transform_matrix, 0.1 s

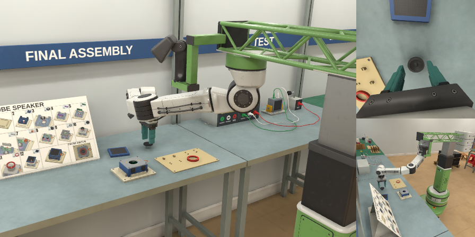R 891 62 48, -1 0 -100, 100 -2 -1, 58. Base. Camera -605 937 732, 78 -55 -31, -57 -82 3
matrix: 0.019 1.000 -0.006 0.891 1.000 -0.019 0.003 0.062 0.002 -0.006 -1.000 0.048; gripper: 0.058
base: 0.000 0.000 0.000

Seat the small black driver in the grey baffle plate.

matrix: 0.019 1.000 0.001 0.891 1.000 -0.019 0.002 0.062 0.002 0.001 -1.000 0.047
base: 0.000 0.000 0.001
